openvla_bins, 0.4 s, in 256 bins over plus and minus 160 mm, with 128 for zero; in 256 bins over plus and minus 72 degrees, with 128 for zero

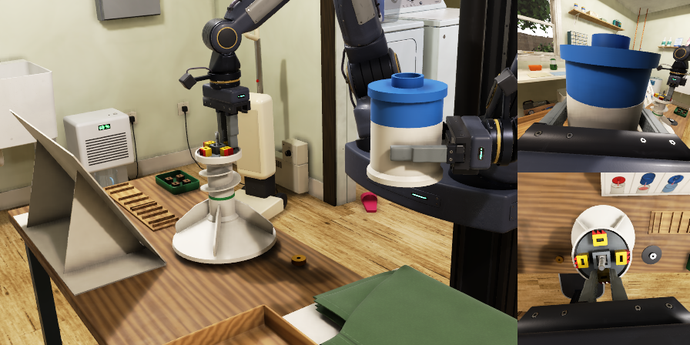R -65 -68 1325, 5 94 33, -62 -24 75, 19. L 201 -45 888, -98 -1 17, 17 -34 93, 98. Base. Camera 1356, -5 -94 -34

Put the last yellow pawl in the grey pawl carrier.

128 128 128 128 128 128 70 128 128 128 128 128 128 204 128 128 128
